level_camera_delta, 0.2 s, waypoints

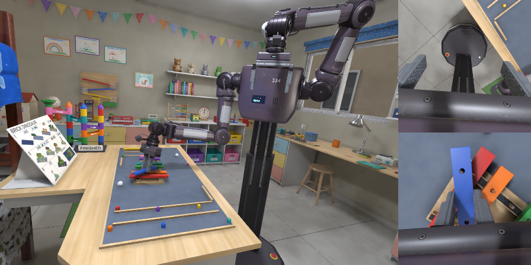R -231 401 923, -15 97 -21, -80 0 60, 25. L 254 -39 731, 0 100 0, -91 0 41, 110. Base. Camera 484, 2 20 98, 100 -10 0

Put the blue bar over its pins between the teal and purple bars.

R488500565500525500475 L499500500500500500500 B500500500
